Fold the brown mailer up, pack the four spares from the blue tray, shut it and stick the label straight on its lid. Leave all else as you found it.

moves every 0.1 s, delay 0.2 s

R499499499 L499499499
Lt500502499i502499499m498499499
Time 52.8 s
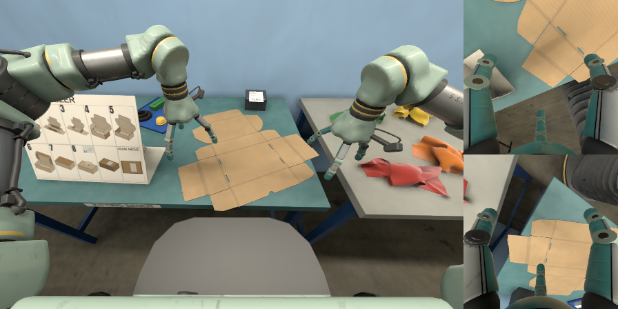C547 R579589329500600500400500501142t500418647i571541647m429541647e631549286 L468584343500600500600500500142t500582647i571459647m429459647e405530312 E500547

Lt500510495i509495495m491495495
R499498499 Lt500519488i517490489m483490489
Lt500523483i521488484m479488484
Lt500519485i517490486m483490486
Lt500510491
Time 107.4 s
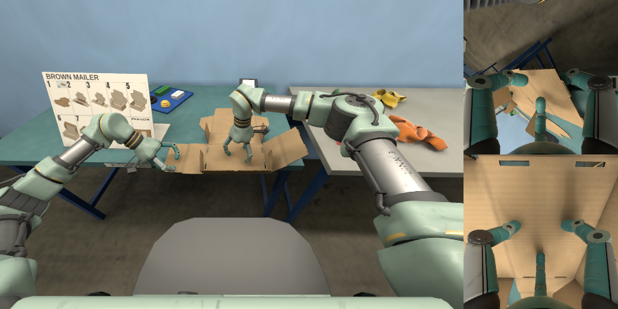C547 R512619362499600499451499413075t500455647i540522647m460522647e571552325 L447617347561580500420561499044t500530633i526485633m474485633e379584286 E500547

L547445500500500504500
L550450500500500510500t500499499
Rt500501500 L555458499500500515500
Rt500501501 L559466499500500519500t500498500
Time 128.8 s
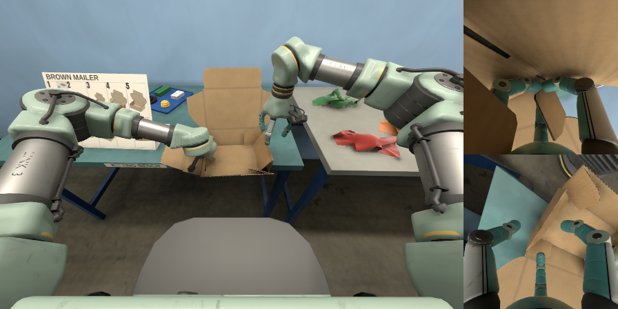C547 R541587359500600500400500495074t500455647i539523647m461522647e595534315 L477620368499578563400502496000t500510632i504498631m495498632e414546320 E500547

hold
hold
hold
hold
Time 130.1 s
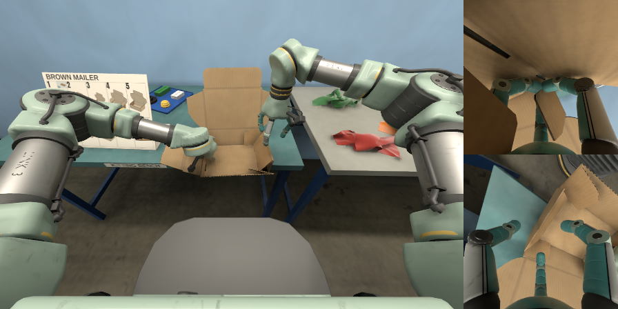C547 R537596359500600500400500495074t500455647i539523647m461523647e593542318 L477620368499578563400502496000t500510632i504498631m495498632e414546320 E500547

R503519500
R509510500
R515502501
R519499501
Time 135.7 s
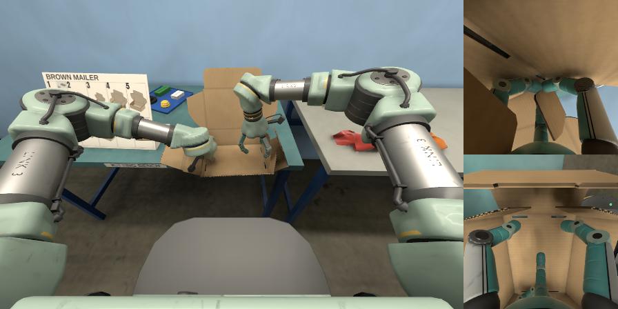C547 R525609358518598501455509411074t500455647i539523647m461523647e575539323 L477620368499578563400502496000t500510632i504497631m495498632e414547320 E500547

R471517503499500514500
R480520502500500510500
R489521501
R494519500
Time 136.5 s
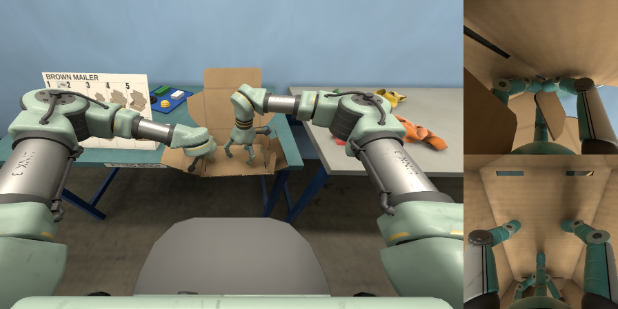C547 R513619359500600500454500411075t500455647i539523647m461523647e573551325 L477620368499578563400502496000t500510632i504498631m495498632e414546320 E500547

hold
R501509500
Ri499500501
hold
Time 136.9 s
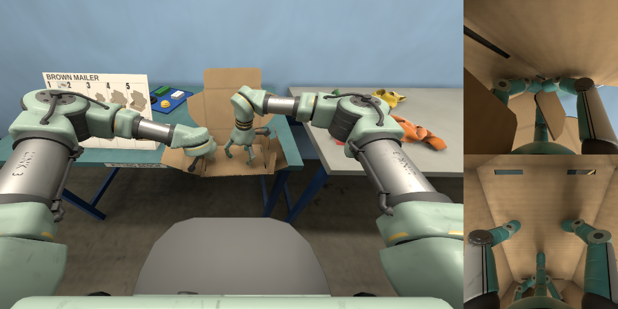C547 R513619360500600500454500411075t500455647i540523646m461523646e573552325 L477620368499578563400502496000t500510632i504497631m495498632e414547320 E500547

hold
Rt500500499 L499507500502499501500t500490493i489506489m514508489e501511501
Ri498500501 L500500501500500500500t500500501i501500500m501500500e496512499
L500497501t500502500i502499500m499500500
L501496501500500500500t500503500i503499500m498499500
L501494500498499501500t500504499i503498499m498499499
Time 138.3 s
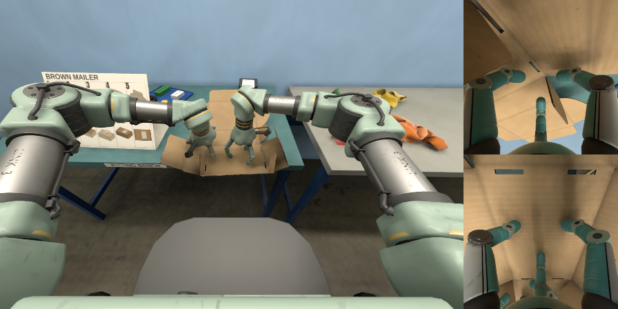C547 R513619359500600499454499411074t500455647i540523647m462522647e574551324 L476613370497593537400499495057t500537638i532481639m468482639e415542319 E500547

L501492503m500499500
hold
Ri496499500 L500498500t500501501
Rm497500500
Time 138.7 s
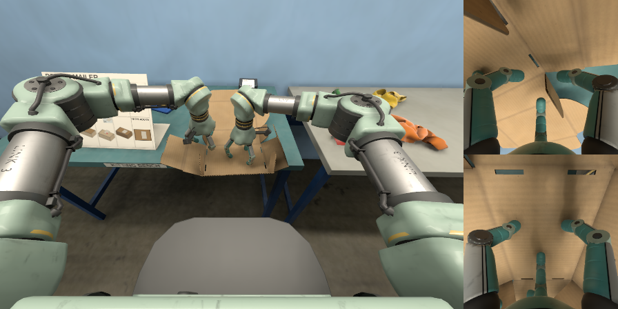C547 R513619359500600499455499411074t500455647i540523647m462522647e573551324 L476610371499597524400500495058t500537638i532481639m468481639e417541320 E500547

hold
Rm496500501 L499499502499500500500
Ri495499501 L499499509497500500500
L498499518494500500500
L498499523492500500500
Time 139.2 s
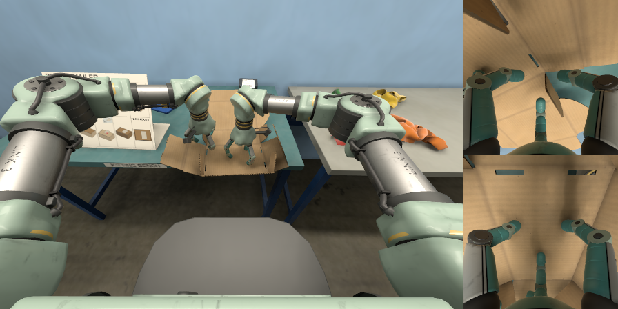C547 R513619359500600500455500411075t500455647i540523646m461523646e573551324 L475609371499597524400500495059t500538639i532481639m468481639e418540320 E500547

L498499524491500499500
L498499517
hold
hold
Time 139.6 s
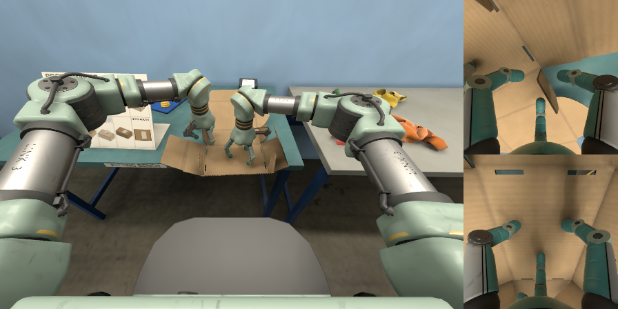C547 R513619359500600499455499411074t500455647i539523647m461523646e573551324 L475609378499599515400500495059t500538639i532481639m468481639e424541322 E500547

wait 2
Ri495499501
Lt500498498i497502495m503502495
Lt500495493i496502494m504503494
Ri494498500 Lt500495494i496502494m504503494
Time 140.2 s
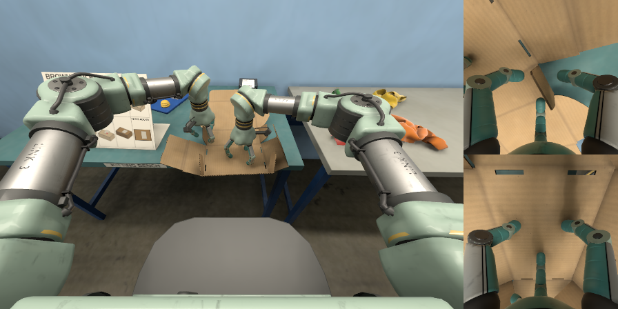C547 R513619359500600499455499411074t500455647i539523647m461523647e573551324 L475609379500599514400500495058t500537639i532482638m468482638e424542322 E500547

Rt500500499 Li496502497m504502497
Li496503499m504502499
Lt500499500i496503500m504502500
Rm496500501 Lt500498500i496503500m504502500
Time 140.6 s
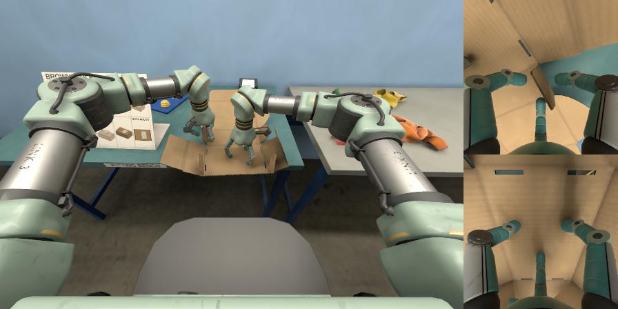C547 R513619359500600499455499411074t500455646i539523646m461522646e574551324 L475609379500599514400500495046t500532633i526485633m474485632e424542323 E500547

Rt500500501 Lt500497500i496503500m504502500
Lt500497500i495502500m504503500
Lt500497500i495502500m504503500
Lt500494500i495502500m504503500
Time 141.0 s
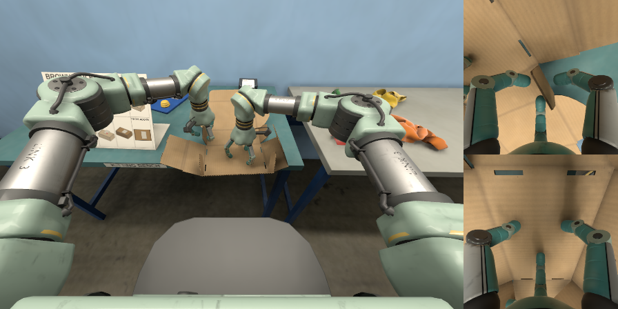C547 R513619359499600499454499411074t500455646i539523646m461522646e574551324 L474609379500599514400500495037t500530633i522488633m478487632e424542323 E500547

Li496503500m504502500
Lt500495500i496503500m504502500
Rm497500501 Lt500496500i496503500m504502500
Lt500496500i495503500m504502500
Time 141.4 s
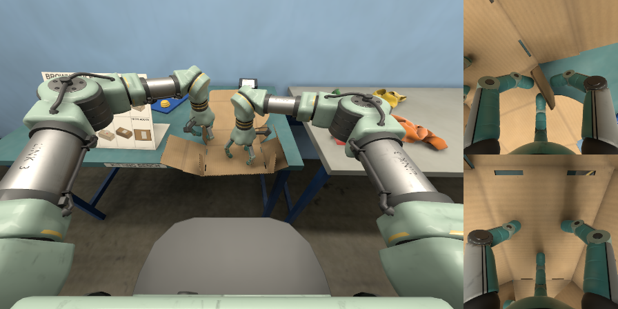C547 R513619359500600500454499411074t500455647i539523646m461522646e574551324 L474609379500599514400500495026t500524633i516491633m483490633e424542323 E500547

Lt500495500i495503500m504502500
Lt500495500i495503500m504502500
Ri495498501 Lt500495500i495503500m504502500
Lt500495500i495503500m504503500
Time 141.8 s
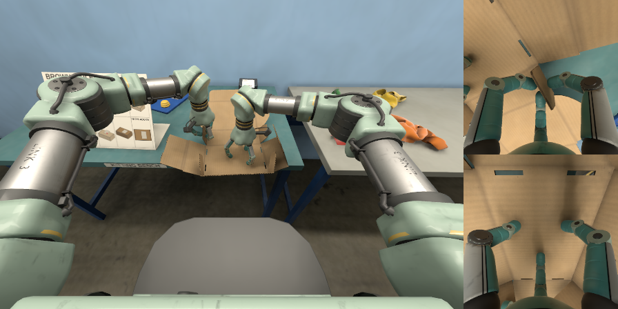C547 R513619359500600500454499411074t500455647i539523646m461523646e574551324 L474609379500599514400500495015t500518633i511494633m487493633e424542323 E500547

Lt500495500i495503500m504503500
Lt500495499i495503499m504503500
Rt500499500 Lt500499499m505502500
Li500500499m505502500
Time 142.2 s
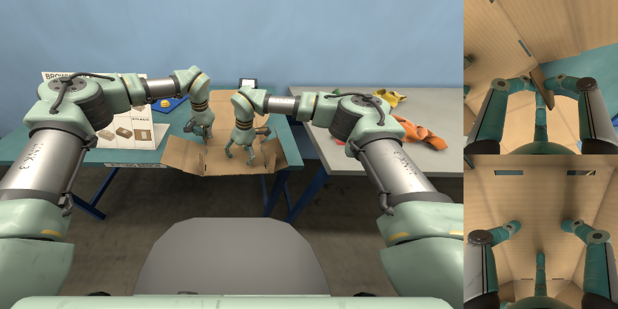C547 R513619359500600499454499411074t500455647i539523647m461523646e573551324 L475609379500599514400500495004t500513633i506496634m491496633e424542323 E500547

Lt500497498i496502497m503501497
Lt500494496i493504494m505503494
Lt500492495i490505492m507504492
L500499499t500493496
L500498496
L500498492501500500500
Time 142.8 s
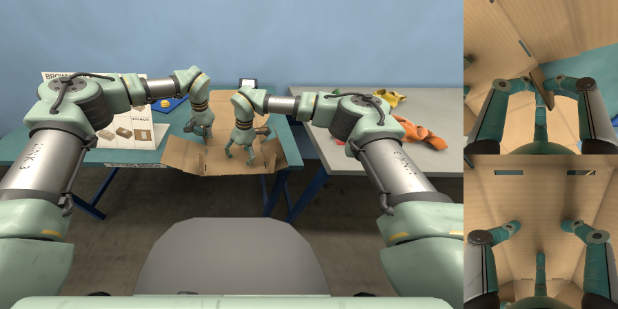C547 R513619359500600499454499411074t500455647i539522647m461522646e573551324 L475609379500599514400501495001t500512632i505496633m493496632e424542323 E500547

L500499486502500501500
L500500482503500501500
L501502479
L501504478503500500500
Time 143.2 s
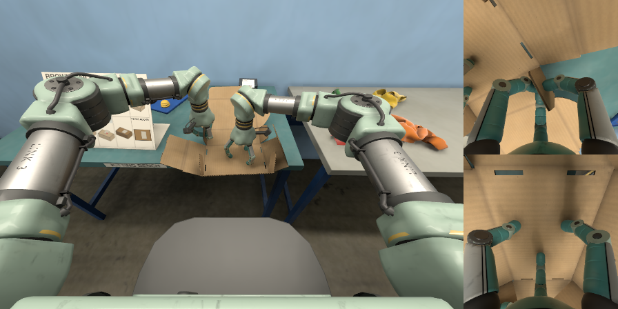C547 R513619359500600499454499411074t500455647i539522647m461522646e573551324 L475609377500599515400500495001t500511632i505496632m493496632e422541322 E500547

L501507478
Rm498500501 L501510478503500500500m508504495e488503496
L501512479e491503497
L501513481503500500500
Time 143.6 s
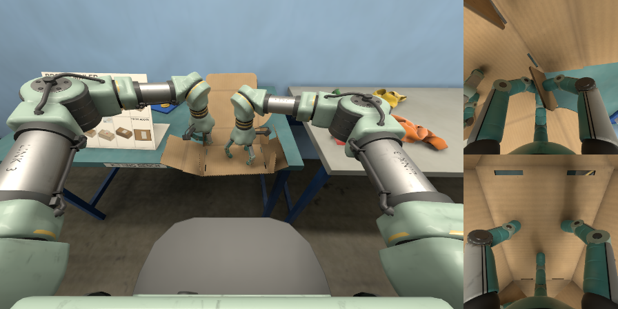C547 R513619359500600499454499411074t500455647i539522647m461522646e573551324 L475611371499598519400500495001t500511632i504496632m493496632e418541320 E500547

L500512486
L500510489
Ri495499500 L500509492501500500500
L500507494
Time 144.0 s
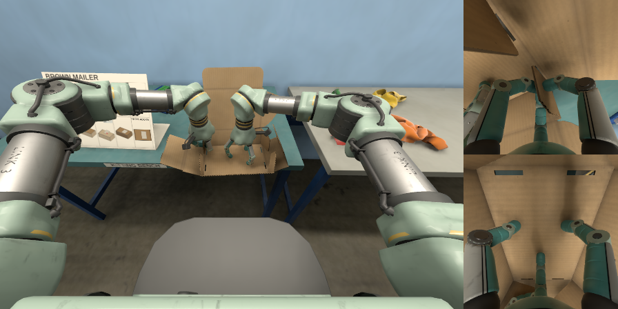C547 R513619359500600499454499411074t500455647i539522647m461522646e573551324 L475614365499598522400500495001t500511632i504496632m493496632e415542320 E500547

L500506495
hold
hold
hold
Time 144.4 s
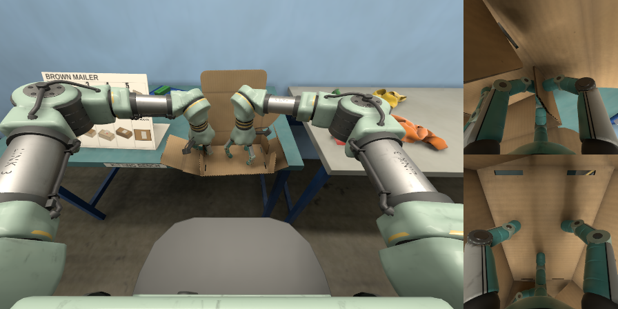C547 R513619359500600499454499411074t500455647i539523646m461523646e574551324 L475616364500597523400501495001t500511632i504496632m493496632e414543319 E500547

hold
Rm498500502 L500501499t500490493i487509488m514508489
Lt500484488i480513479m520512481
L501503499t500482486i478514475m523513477
L500505499
Rm497500501 L500506499
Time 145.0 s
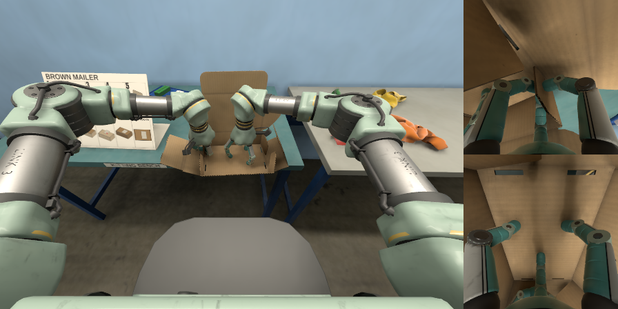C547 R513619359499600500454499411074t500455647i539523646m461523647e574551324 L475616364500597523400501495000t500511632i504496632m493496632e414543319 E500547

L499507499
L499507500
hold
Ri495499501
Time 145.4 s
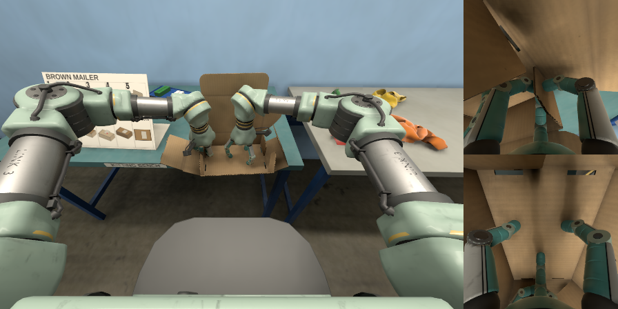C547 R513619359499600500454499411075t500455647i539522646m461522647e574552325 L476617364500597523400501495000t500511632i504496632m493496632e415544320 E500547

Lt500482486
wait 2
R500486497 L499507500
R501464494 L499508500
R501442488501502499500t500501500i497499500m498501500
R501432479501504500500i502500500m501500499
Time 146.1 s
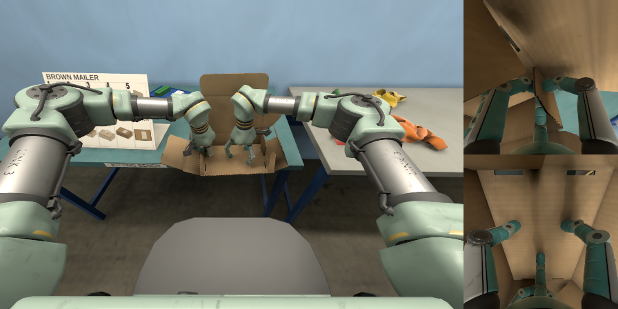C547 R513618359500600499454499411074t500454647i536522647m459522648e574550324 L476617364500597523400501495000t500511632i504496632m493496631e414544320 E500547

R502444462500509500500i504501499m502500499 Lt500482486
R503461446500514500500e520484493
R505478433499518500500
R505487428499520500500m501500500
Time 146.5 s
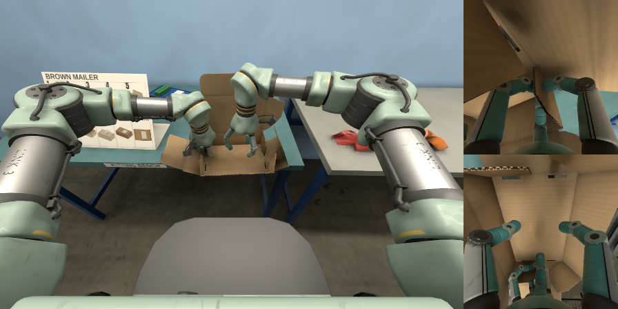C547 R514600352500600501449500414073t500455647i537522647m460522647e579538322 L476617364500597523400501495000t500511632i504496632m493496631e415544319 E500547

R506494427499522500500
R505501430499522500500
R504515444499521500500
R503528460499519500500
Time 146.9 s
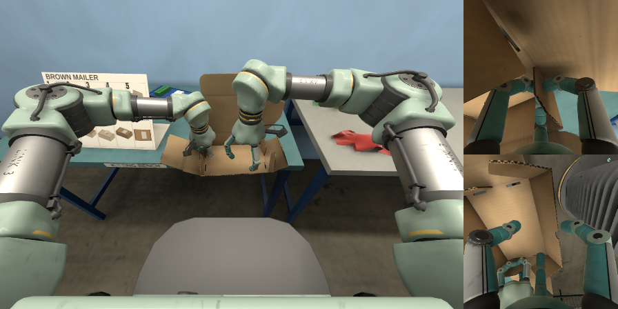C547 R515596330500600501432500426074t500455647i539523646m461523647e585540320 L476617364500597523400501495000t500511632i504496632m493496631e414544320 E500547

R502535476499516500500
R500533488499513500500
R499523504
R499511518
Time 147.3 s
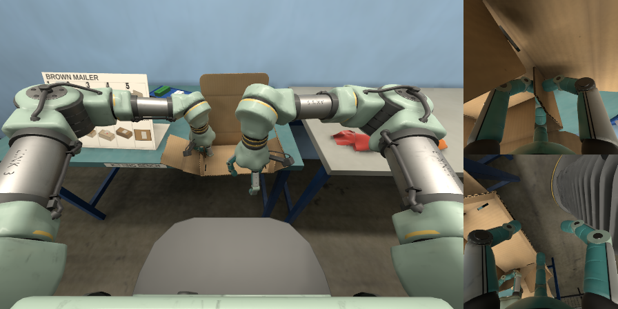C547 R516604317500600500419500441074t500455647i539523646m461523647e585549321 L476617364500597523400501495000t500511632i504496632m493496631e414544320 E500547

R498502528
R498496532
R499496529
R499499525500501499500m497498500
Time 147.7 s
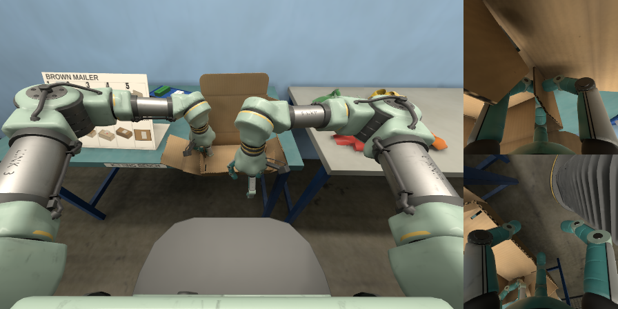C547 R515607322499600500416499445073t500455647i539523646m464524647e585550321 L476617364500597523400501495000t500511632i504496632m493496631e414544320 E500547

R499498517
Rm497498500 L499508499
Rm496499500
R500499503m494499500
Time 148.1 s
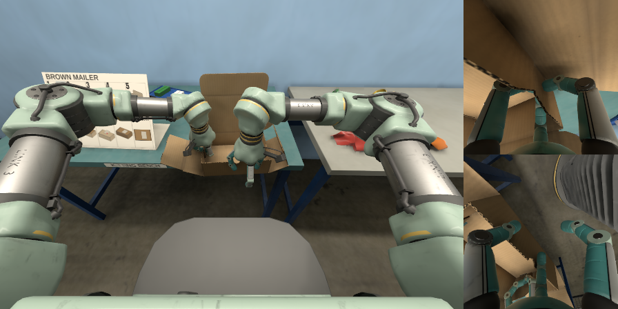C547 R515607329500600500416500446072t500455647i539523646m464523646e585549321 L476617364500597523400501495000t500511632i504496632m493496631e415544320 E500547

Rm493499500
R499499502m492499500
Rm491500500
Rm490500500
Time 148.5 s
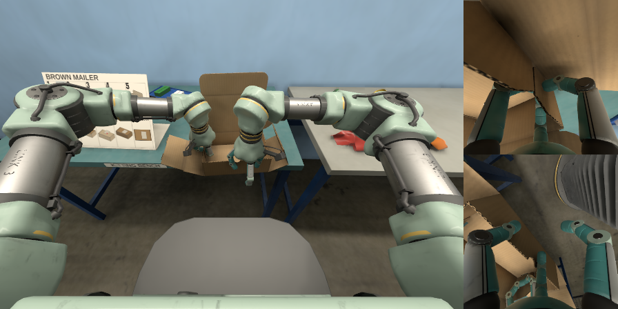C547 R515607330500600500416500446071t500455647i539523646m465522646e584549322 L476617364500597523400501495000t500511632i504496632m493496631e414544320 E500547

L499508499500500501500
Rm489500500 L499508498506500501500
Rm489500500 L499508498513500502500
L499508497518500502500
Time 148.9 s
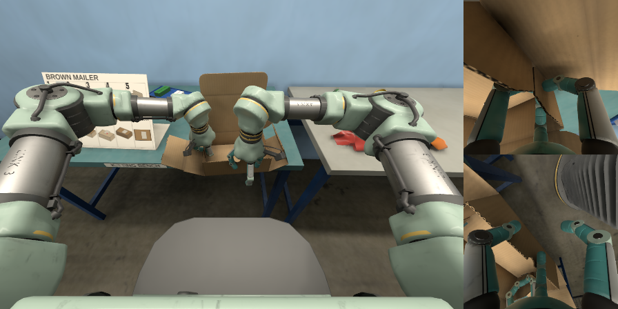C547 R515607330500600500416500446072t500455647i539523646m464522646e584549322 L476617364499597524400501495000t500511632i504496632m493496631e414544320 E500547

Rm489501500 L499508497521500502500
L499508497522501501500
L499507496522501501500
Rm493501500 L499507496522501501500e501508501
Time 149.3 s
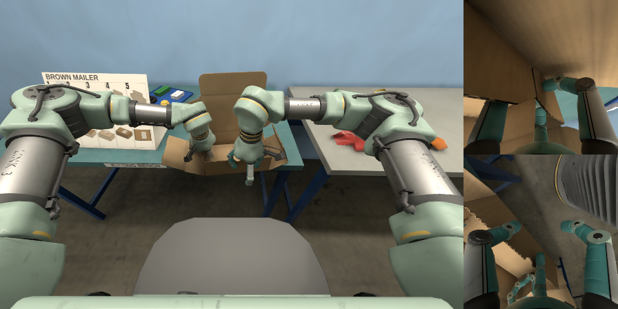C547 R515607330500600500416500446075t500455647i539523646m459522647e584549321 L475618364497591542400500495000t500511632i503496632m493496631e412544319 E500547

L500505498520500501500e507503503
Rm495501500 L500504498514500501500e507501503
Rm496501500 Le505501502
Rm497501500
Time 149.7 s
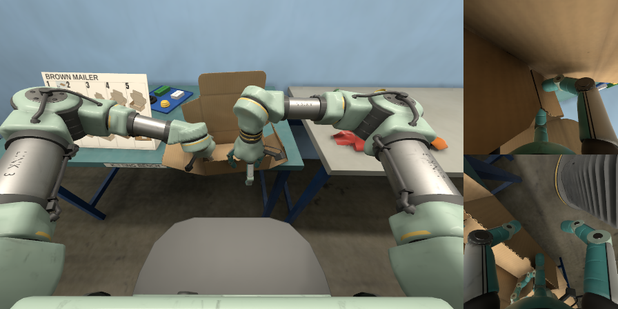C547 R515607330500600500416500446076t500455647i539523646m458522647e584549321 L475617364497578562400500495000t500511632i503496632m493496632e413545319 E500547

L500503499
Rm498501500
hold
R502495499t500504500i497498500m502499500
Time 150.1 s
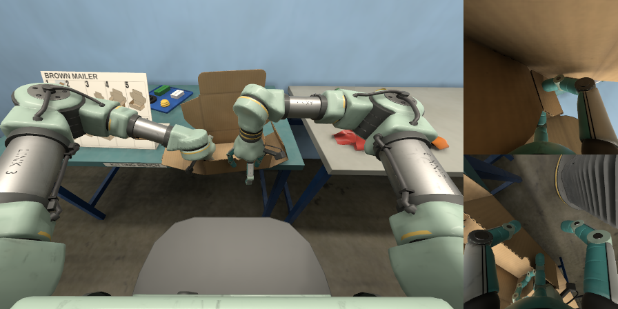C547 R515606330500600500416500446076t500455647i539523646m458523647e584548321 L475617364497576565400500495000t500511632i503496632m493496632e414543319 E500547

R512479494500500501500t500505500i496497500m504498500 L500505499
R525461489500501502500t500505500m505498500 L500507498
R541452490499504507500i497498500m505498500 L500509498499501501500
R554454495498507512500m505498500 L500511498
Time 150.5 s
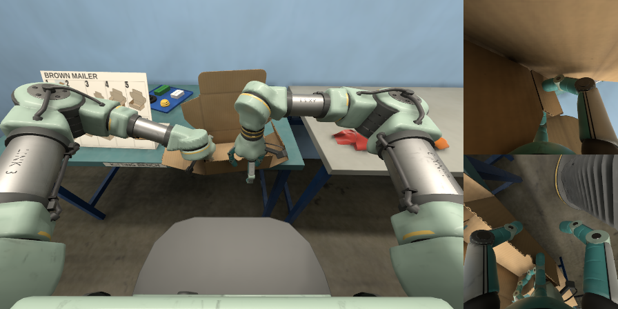C547 R518601329499600500416499446068t500460647i536520646m461522647e588545320 L476617364497575566400500495000t500511632i503496632m493496632e414544319 E500547

R566465503496510518500t500503499i497498499m504498499
R573476511495511522500t500507498i491495498m508495498 L500511498
R575485518494513525500t500499500i500500501m501499500
R573491526493514527500t500498501i502501501
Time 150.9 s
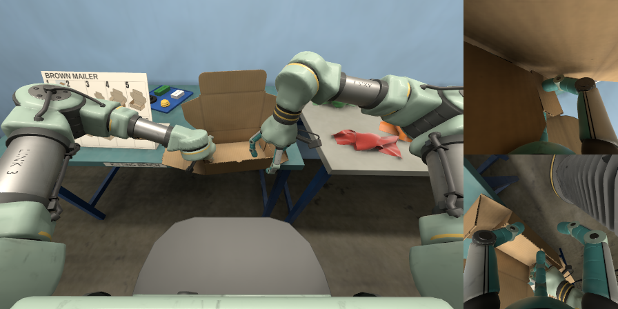C547 R535589329483599498413484454059t500463646i532518646m467519646e610544308 L476617365497575566400500496000t500511632i503496632m493496631e414544319 E500547

R563498538491514528500t500496501 L499511498
R552506551490514528500
R537513562490513528500
R526518569489513526500
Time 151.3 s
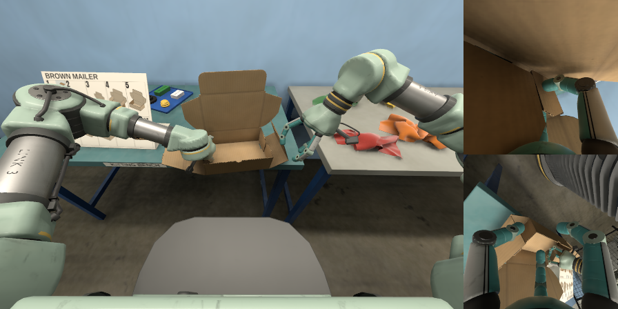C547 R555587340454589494416455470061t500461647i533519647m466519647e627553293 L475617365497575566400500496000t500511632i503496632m493496631e413544320 E500547

R518520567490511524500
R514519563490510521500
R510516552492508517500
R505510534495505511500
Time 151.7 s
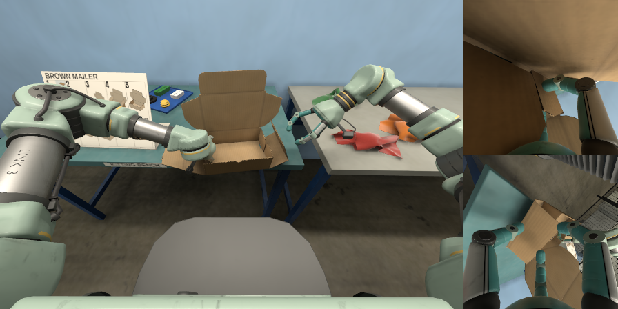C547 R562592360431572491429431486062t500461647i534519647m466519647e621560298 L475617365497575566400500496000t500511632i503496632m493496631e413544319 E500547

R501505517497503506500
hold
hold
hold
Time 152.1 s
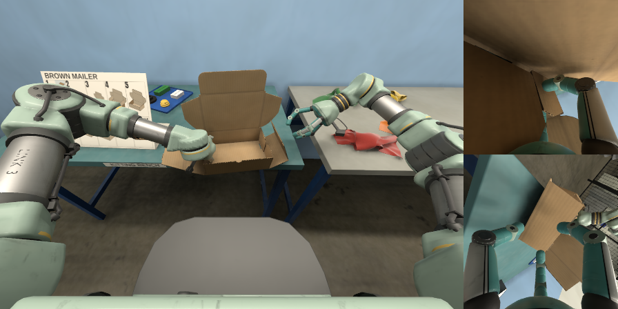C547 R564595368424564491436423493062t500461647i534519647m466519647e615562304 L475617364497575566400500496000t500511632i503496632m493496631e413544319 E500547

hold
R493506498500501502500
R488513496500501505500
R484519494499501508500
R481521493499501509500
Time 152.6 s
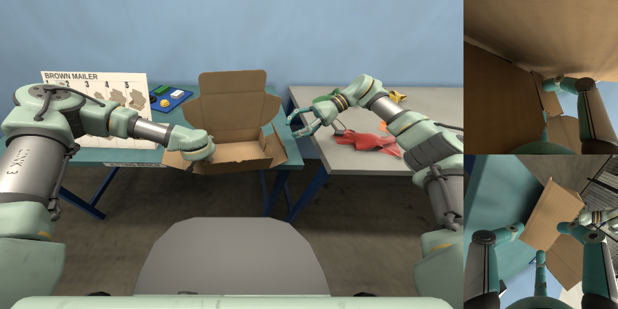C547 R562596368423563491438422493062t500461647i534519647m466519647e615564303 L475617365497575566400500496000t500511632i503496632m493496631e413544319 E500547

R478520494499501507500
R474516495
R470506496500500500500
R468495496501500496500
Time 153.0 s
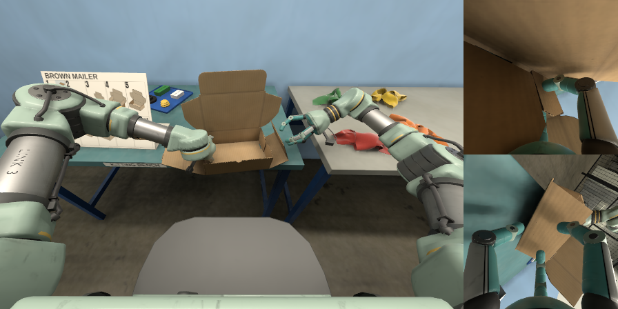C547 R556603366418556492444417495062t500461647i534519647m466519647e615571302 L475617365497575566400500496000t500511632i503496632m493496631e413544319 E500547

R464488496501500492500
R460484496502500488500
R458485496502500485500i500501500
R458488496502500482500
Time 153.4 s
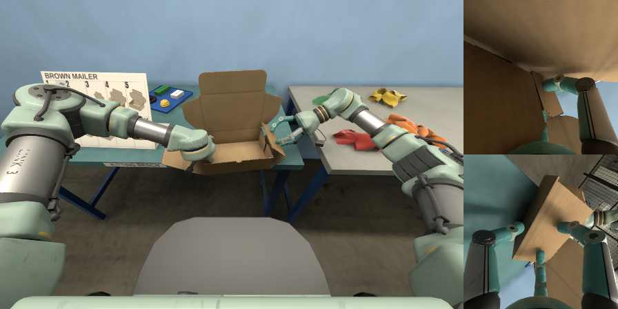C547 R546601365422561492439421494062t500461647i534519647m466519647e614570304 L475617365497575566400500496000t500511632i503496632m493496631e413544319 E500547

R465493496502500476500
R472498496503500471500
R479502497503500468500
R484505498504500467500t500503500
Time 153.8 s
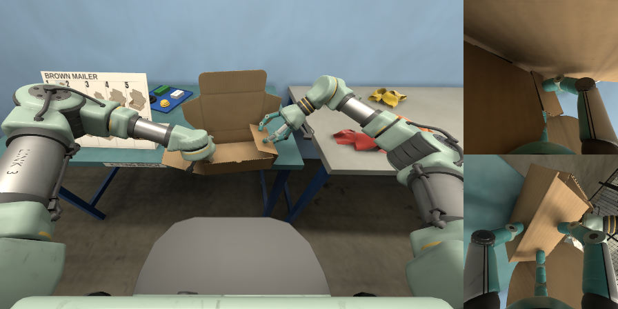C547 R535599364438578493422438492064t500459647i534520647m466519647e608563309 L475617364497575566400500496000t500511632i503496632m493496631e413544319 E500547

R486507498503500467500i496497499m504498499
R488509498503500466500t500508498i493495498m508496498
R491511499503500466500i492495498
R493515499503500468500t500510498i492495499m509496499
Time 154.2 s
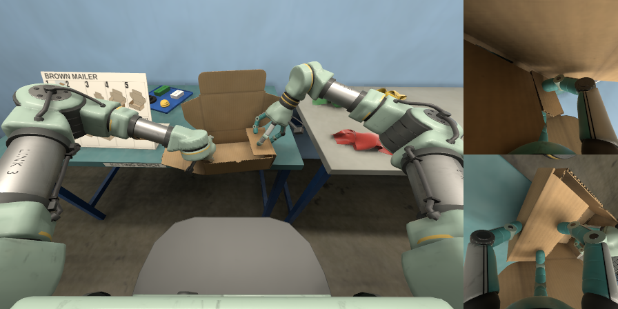C547 R532600364468595497406468491063t500457647i533519646m467518645e599551316 L476617365497575566400500496000t500511632i503496632m493496631e413544319 E500547

R496521499502500475500t500511498i491495499m509496499
R499520500501500483500t500510499i492496499m508496499
R502521499t500511498i492495498m508495498
R505520499m506496499
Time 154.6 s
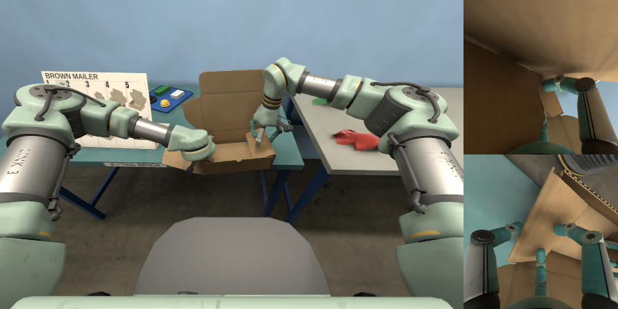C547 R531604365496600500401496490051t500461646i527516645m474515644e588545320 L476617365497575566400500496000t500511632i503496632m493496631e414544320 E500547

R507518499t500506499i499498500m502498500
R508515500t500502500i503501502m498500502
R507511500t500502501i502501502m498500502
Rt500496501i508504502m492503502
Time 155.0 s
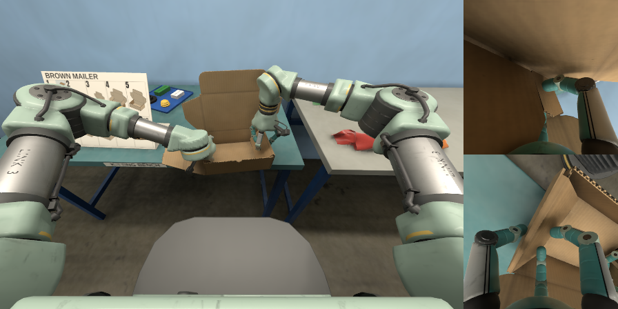C547 R533609364500600500400500490040t500468645i522514644m478514644e588546320 L476617365497575566400500496000t500511632i503496632m493496631e414544319 E500547

Rt500493501i512506502m487505502
Ri513506502m486505502
Ri511505501m487503501
Ri507503500m491501501
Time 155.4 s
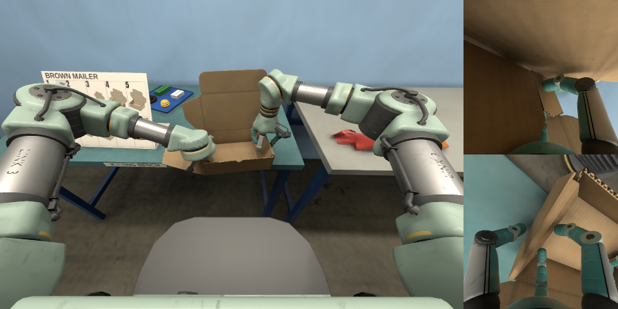C547 R534610364500600500400500490060t500462646i533520647m468521646e588547320 L476617365497575566400500496000t500511632i503496632m493496631e414544319 E500547

Ri501500500
Ri497498500m497498501
Rt500505500i496498500m502497500
R501501500i495497499m504497499
R503501500t500505500i495497499
